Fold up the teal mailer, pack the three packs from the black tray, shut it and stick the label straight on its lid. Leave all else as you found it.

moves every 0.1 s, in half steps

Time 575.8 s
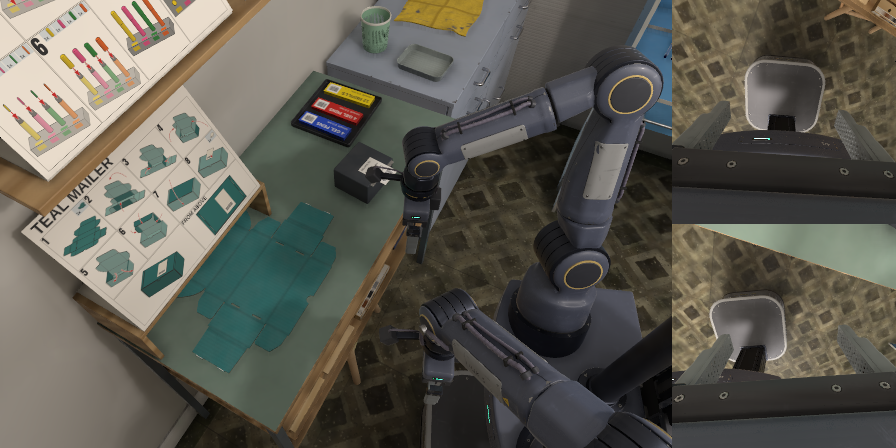C556 R529724396500600500514500599110e601633399 L533734324500600500514500599110e562632264

R502498499 L502500499
R502504499 L502504499
R502518499e500518500 L502518499e500518500
R502532499e502536499 L502532499e502536499
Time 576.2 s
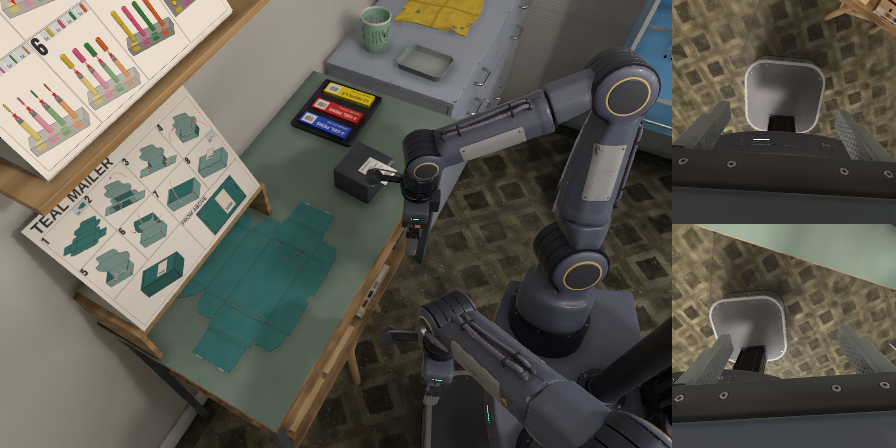C556 R529727396500600500514500599110e600634399 L532736324500600500514500599110e561633265

R503538498e503544501 L503538498e502544496
R502528499e503534501 L502528499e502532496
hold
R502502499
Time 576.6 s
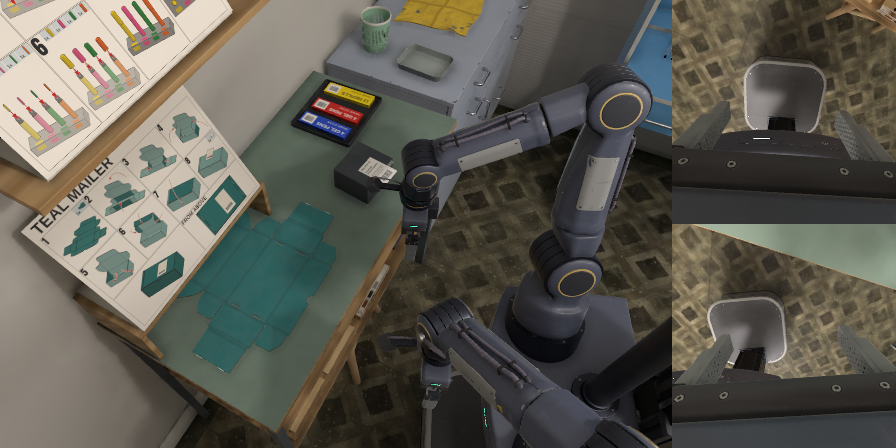C556 R529731396500600500514500599110e601641399 L532741324500600500514500599110e562640264

L502500499
hold
hold
B500500499
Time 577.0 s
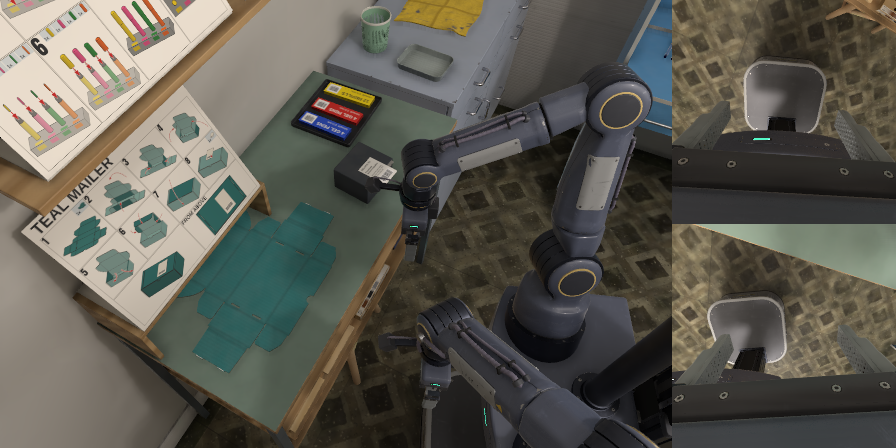C556 R529732396500600500514500599110e601641399 L532741324500600500514500599110e561640265

B504502491
B512506476
B520511458
B527514444
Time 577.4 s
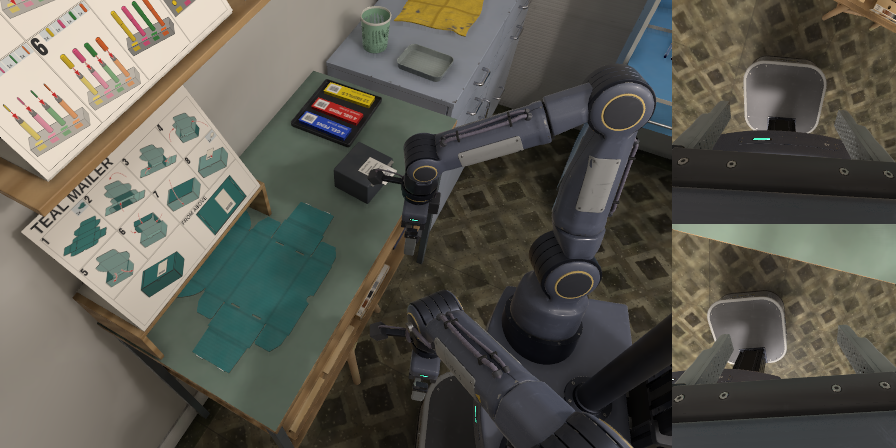C556 R530732400500600500523500597110e601641398 L527741328500600500522500597110e554640266

B531515435
B534516431
B533516432
B530515436
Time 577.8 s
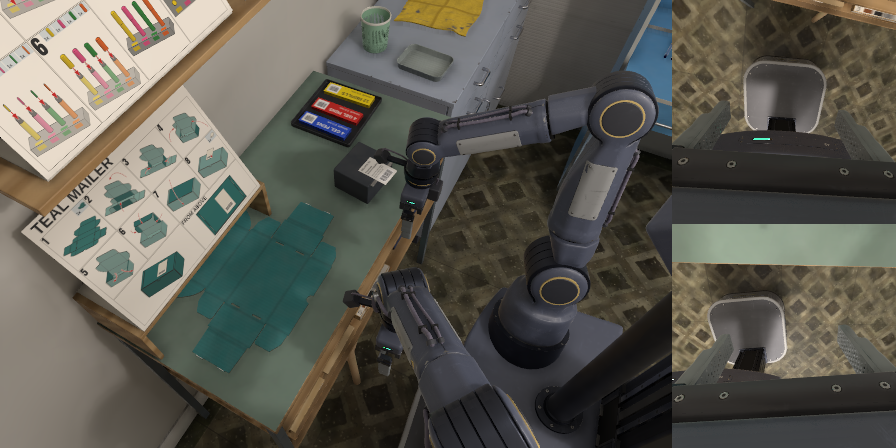C556 R533732410500600500541500591110e602641394 L516742340500600500541500591110e530640274

B524512449
B518509462
B509504481
hold
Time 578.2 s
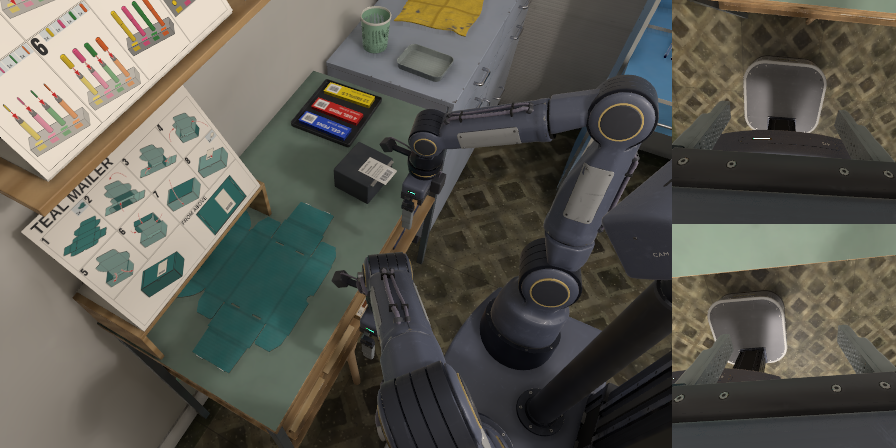C556 R535732415500600500549500587110e603641392 L512742346500600500549500587110e517640281

L504498498
hold
hold
hold
